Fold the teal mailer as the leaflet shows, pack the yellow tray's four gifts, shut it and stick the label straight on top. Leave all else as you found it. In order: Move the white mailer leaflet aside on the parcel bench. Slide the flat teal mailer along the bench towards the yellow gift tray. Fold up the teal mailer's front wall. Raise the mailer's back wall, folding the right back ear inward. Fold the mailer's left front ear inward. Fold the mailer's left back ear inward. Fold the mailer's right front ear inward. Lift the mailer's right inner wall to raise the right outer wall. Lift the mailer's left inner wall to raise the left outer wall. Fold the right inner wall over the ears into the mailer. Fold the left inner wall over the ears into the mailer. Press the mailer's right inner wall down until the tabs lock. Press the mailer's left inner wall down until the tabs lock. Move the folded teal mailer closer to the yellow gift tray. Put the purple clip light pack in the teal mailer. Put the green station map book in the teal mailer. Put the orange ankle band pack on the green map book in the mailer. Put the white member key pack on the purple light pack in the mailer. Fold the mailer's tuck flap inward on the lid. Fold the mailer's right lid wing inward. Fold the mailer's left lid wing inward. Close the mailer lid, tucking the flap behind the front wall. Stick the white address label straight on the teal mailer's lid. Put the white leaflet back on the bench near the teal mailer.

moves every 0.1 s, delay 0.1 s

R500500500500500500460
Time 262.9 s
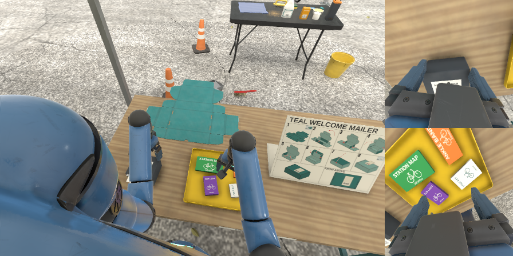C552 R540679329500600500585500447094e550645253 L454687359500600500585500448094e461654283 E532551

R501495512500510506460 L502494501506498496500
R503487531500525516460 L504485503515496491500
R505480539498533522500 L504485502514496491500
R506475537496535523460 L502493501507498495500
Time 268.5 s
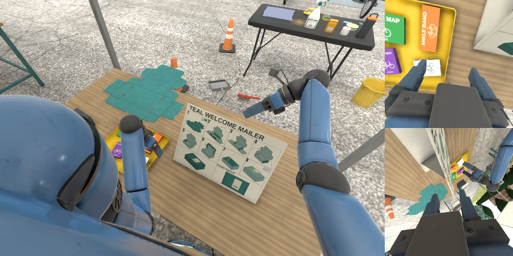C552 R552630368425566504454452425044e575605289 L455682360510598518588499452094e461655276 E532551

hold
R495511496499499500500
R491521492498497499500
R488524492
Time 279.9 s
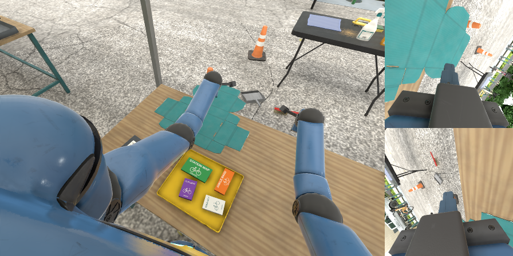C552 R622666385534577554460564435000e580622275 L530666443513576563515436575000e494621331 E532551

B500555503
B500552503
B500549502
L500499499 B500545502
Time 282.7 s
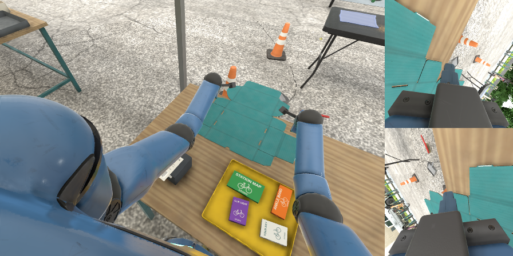C552 R622668385534577554460564435000e577621277 L530668443513576563516436575000e491620332 E532551

L500506500
R500501499
hold
hold
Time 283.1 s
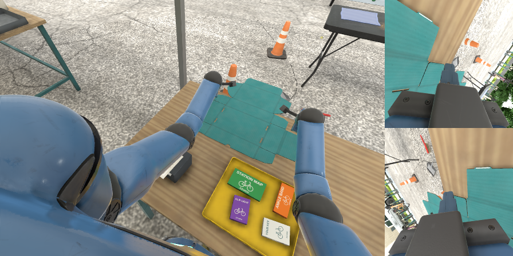C552 R622666385534577554460564435000e577622277 L530666443513576563516435575000e491621333 E532551

hold
E499500
E486503
E458508
E426514
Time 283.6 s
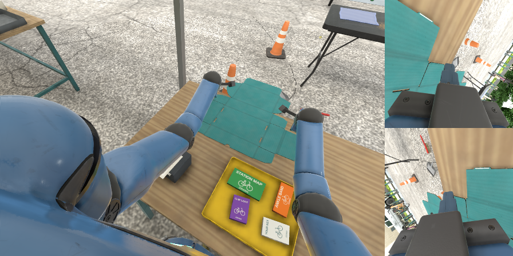C552 R620666387533577555461564434000e576622278 L527666444512576563515436575000e490621332 E531552

E403518
E399518
E416515
E448510
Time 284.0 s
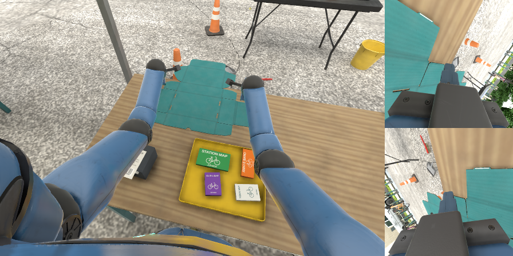C556 R555665419511577563487564424000e553621302 L448665439489576564487436575000e453620322 E510555

hold
hold
hold
hold
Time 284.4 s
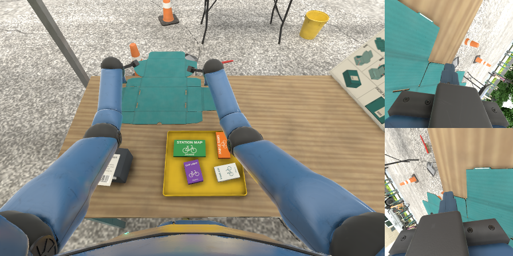C558 R520664426500577564500564423000e539620311 L412664427478576561474436572000e437619312 E500557

hold
hold
R496510498 L496508495
R493520497500499500500 L492518491500499500500
R492522497 L493522492
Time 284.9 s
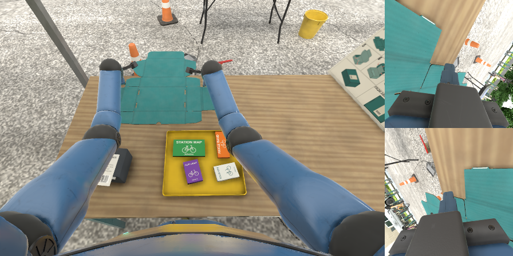C558 R519667426500577564501564423000e539620311 L410667425477576560473436572000e437620311 E500557

R493518497 L496519496
R496514498 L499515498
R501510499 L501511498
R513504499 L505505495
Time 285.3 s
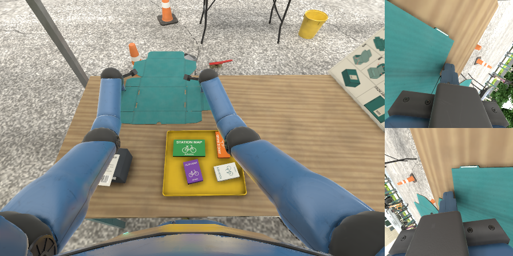C558 R517675425499577564501564423000e538620310 L409675423477576560473436571000e436621310 E500557

R525502498 L511502492
R534502498 L521503493
R540502499 L529503496
R542502501 L535503498
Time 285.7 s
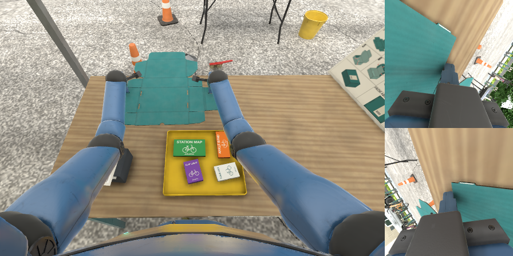C558 R528675424499577564501564424000e543624309 L415675422477576561473435571000e439625307 E500557

R542502501 L539503500
R542502500 L540503500
R539502501 L539503500
R524502501 L539503500
